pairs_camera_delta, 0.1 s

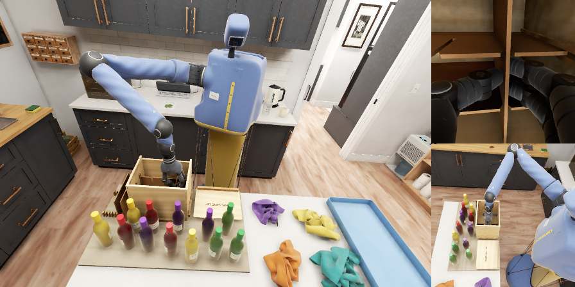R -220 229 1072, 4 82 57, 100 0 -7, 1, tips 0 -11 175, 15 11 178, -15 13 177. Base. Camera 1016, 9 -80 -59

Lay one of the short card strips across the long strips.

position x=+0 y=+1 z=+0 grip=+5 thumb thumb_x=+0 thumb_y=-3 thumb_z=+0 index index_x=+0 index_y=+3 index_z=+0 middle middle_x=+0 middle_y=+3 middle_z=+0
